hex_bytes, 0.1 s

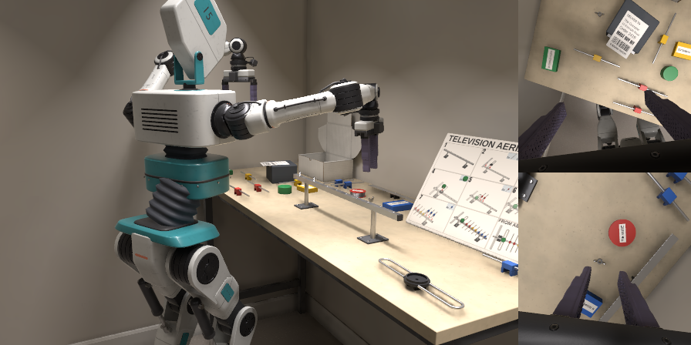R 386 327 1604, 6 100 3, 64 -6 76, 44. L -81 152 1900, 0 100 0, 80 0 -60, 128. Base. Camera 452, 0 21 98, 100 1 0

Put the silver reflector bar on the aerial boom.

73D8E28B17FB7F5959A81800800800800800800000800800800
